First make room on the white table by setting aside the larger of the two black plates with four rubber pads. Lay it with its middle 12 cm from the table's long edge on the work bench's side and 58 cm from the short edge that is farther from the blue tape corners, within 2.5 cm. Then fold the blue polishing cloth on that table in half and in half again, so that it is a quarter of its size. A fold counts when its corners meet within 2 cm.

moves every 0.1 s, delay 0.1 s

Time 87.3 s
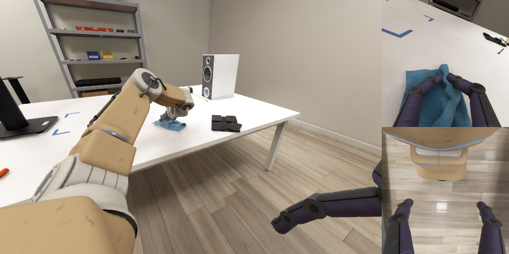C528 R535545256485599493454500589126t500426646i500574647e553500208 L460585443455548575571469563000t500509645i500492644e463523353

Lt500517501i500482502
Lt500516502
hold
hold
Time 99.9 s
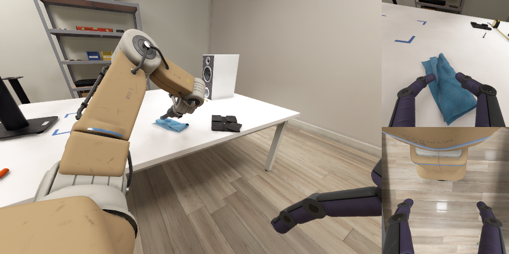C528 R534545256485599493454500589126t500426646i500574647e553500208 L472572422461553575585488552040t500529646i500472647e466502342

L489489517494504508500e498507505
L495495505498502503500
hold
hold
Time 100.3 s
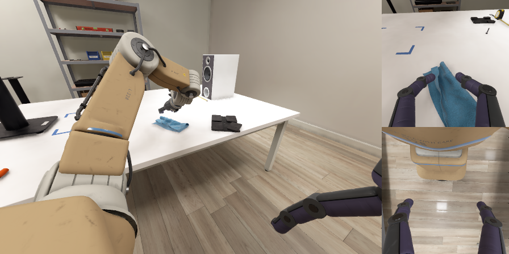C528 R534544256485599493454500589126t500426646i500574647e553500208 L468569428459555573587500549040t500529646i500472647e464503343

hold
hold
L500499499
L500499498
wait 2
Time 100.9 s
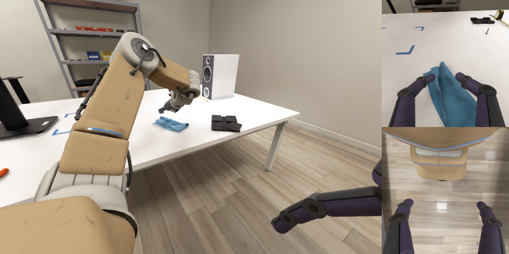C528 R534544256485599493454500589126t500426646i500574647e553500208 L468569428459555573587500549040t500529646i500472647e464503343

hold
L492507504498497506500t500498499i500503499
L484515508496494511500t500494498i500508498
L481519510495493513500t500499500i500502500
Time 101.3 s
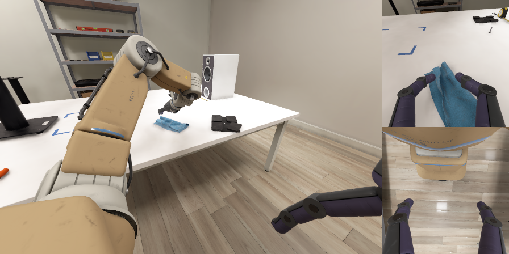C528 R534544256485599493454500589126t500426646i500574647e553500208 L465573430452554570585508552036t500527645i500474646e469507345

L481518510495493513500t500496499i500505499
L485518507496494511500t500501501i500500501
L489517504497496508500t500496500i500506499
L493515502t500500501i500501500
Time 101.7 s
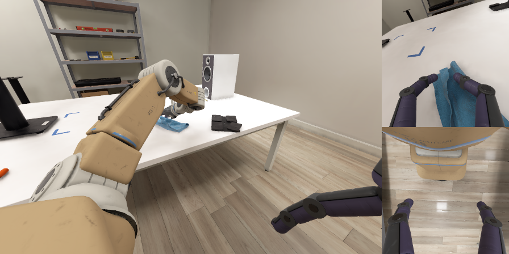C528 R534544256485599493454500589126t500426646i500574647e553500208 L458581433438549562577524558030t500525645i500478646e479519349

L495512500t500496499i500506499
L496509498500500500500t500501500i500497501
L496507497
hold
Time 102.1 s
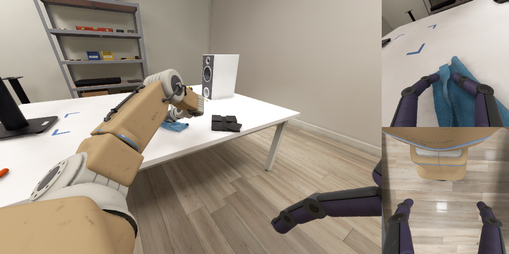C528 R534544256485599493454500589126t500426646i500574647e553500208 L457586433438549561577525558028t500523645i500479646e480522350

hold
hold
Lt500501501
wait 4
Lt500495500i500505500
hold
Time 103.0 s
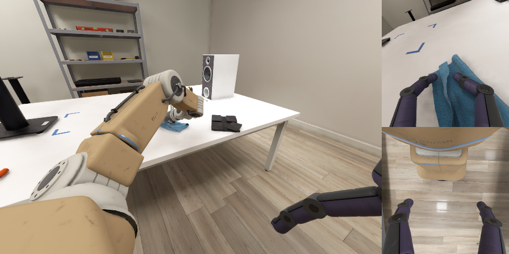C528 R534544256485599493454500589126t500426646i500574647e553500208 L456586433438549561577525558030t500524646i500477646e480522350

Lt500495500
L499497499t500495500i500505500
Lt500495500i500505500
Lt500495500
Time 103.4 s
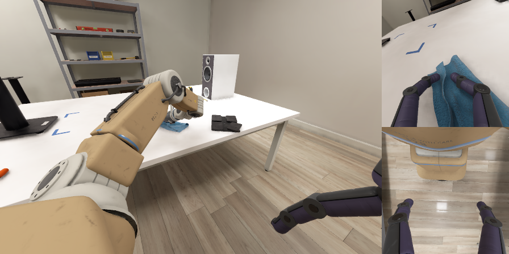C528 R534544256485599493454500589126t500426646i500574647e553500208 L456586433438549561577525558019t500518646i500482646e480522350

Lt500495500i500505500
Lt500495500i500505500
Lt500495500i500505500
Lt500495500i500505500
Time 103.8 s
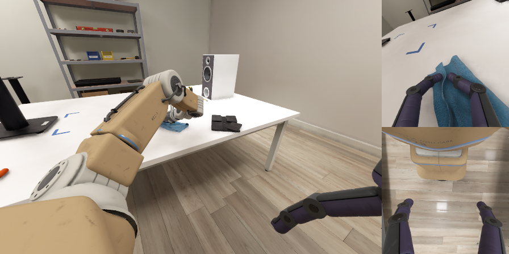C528 R534544256485599493454500589126t500426646i500574647e553500208 L456586433438549561577525558006t500511646i500489647e480522350

Lt500495500i500505500
Lt500495500i500505500
Lt500494500i500505500
Lt500494499i500506499
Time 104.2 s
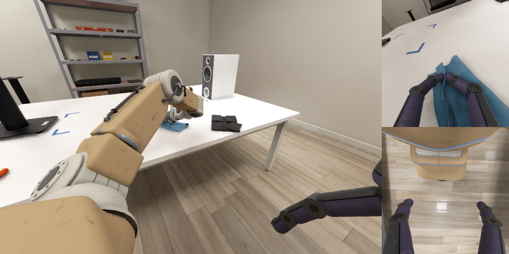C528 R534544256485599493454500589126t500426646i500574647e553500208 L456586433438549561577525558000t500507647i500491647e480522350

Lt500493499i500507499
Lt500494497i500508497
Lt500490495i500513494
Lt500486493i500519491
hold
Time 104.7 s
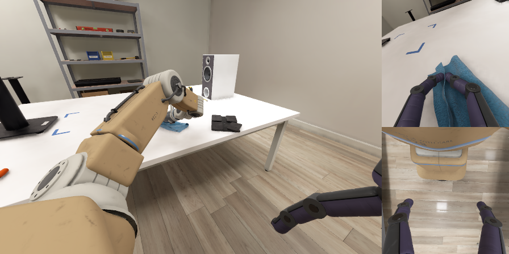C528 R534544256485599493454500589126t500426646i500574647e553500208 L456586433438549561577525558000t500506648i500491648e480522350

hold
L499497498504498494500
L498496497508496488500
L498494497510494485500
L498495497510494485500
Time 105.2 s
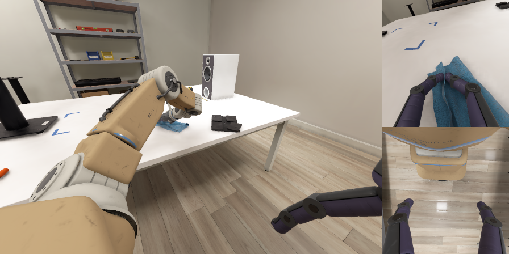C528 R534544256485599493454500589126t500426646i500574647e553500208 L456586433441551562577513563000t500506648i500491648e476520350

L498495497510495485500
L497495497510495485500
L497495496510494485500
L498496496510494485500
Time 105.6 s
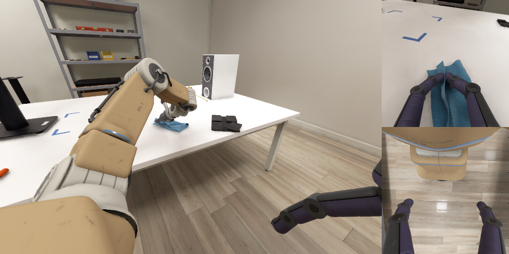C528 R534544256485599493454500589126t500426646i500574647e553500208 L456585432448555566570483569000t500506648i500491648e466515350

L498496496509494486500
L497496496509494486500
L497496497509494485500
L497496496509494485500
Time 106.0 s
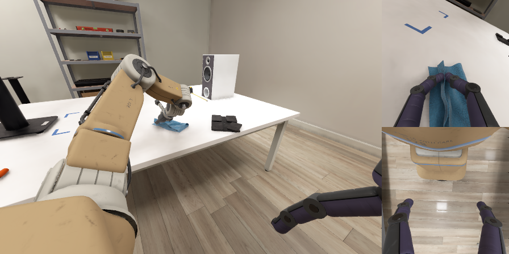C528 R534544256485599493454500589126t500426646i500574647e553500208 L455584431453556568560463571000t500506648i500491648e459514350

L497497496509493485500
L498497496509493485500
L497497496509493486500
L497497495509493486500
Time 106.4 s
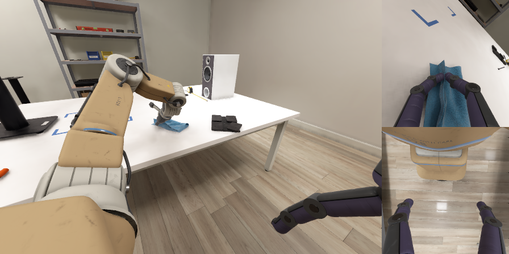C528 R534544256485599493454500589126t500426646i500574647e553500208 L455583430459557571542443570000t500506648i500491648e451514349

L497498495509492485500
L497498495508492485500
L497497496508493486500e483509500
L497497495508493485500e484509500
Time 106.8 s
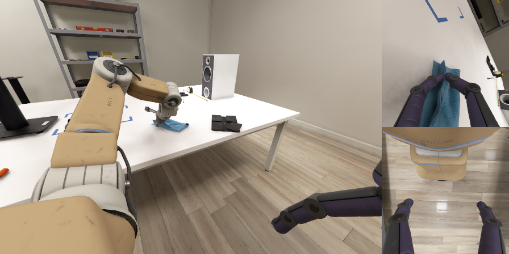C528 R535544256485599493454500589126t500426646i500574647e553500208 L454583429463556574521428566000t500506648i500491648e444516349

L497498495509493485500e489503498
L497498495509493486500e494498497
L497498495508493486500e494500498
L497498496507493486500
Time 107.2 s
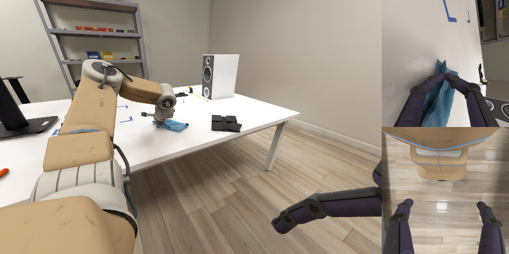C528 R535544256485599493454500589126t500426646i500574647e553500208 L453583427467554578495417556000t500506648i500491648e437517347

L498498497505495491500
hold
hold
L499498499
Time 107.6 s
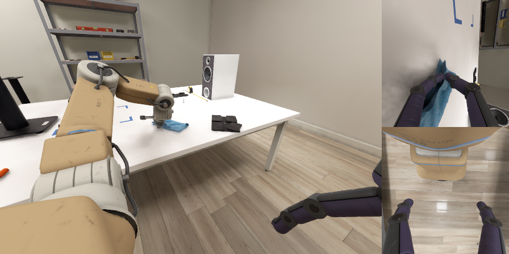C528 R535545256485599493454500589126t500426646i500574647e553500208 L452583427468553578486416552000t500506648i500491648e435517347

Li500518492
L499498499500500499500t500492495i500512494
Lt500502497i500501497
Lt500509498i500494498
Lt500509499i500492499
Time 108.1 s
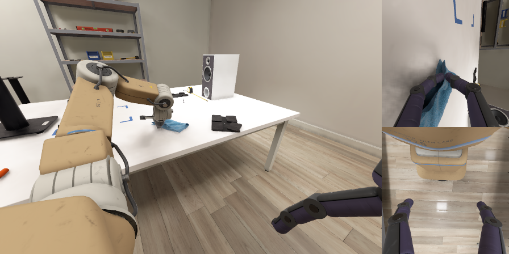C528 R535545256485599493454500589126t500426646i500574647e553500208 L452583427469554578485416552000t500507647i500492647e435517347

Lt500509500
Lt500503501i500496501
hold
Lt500499500
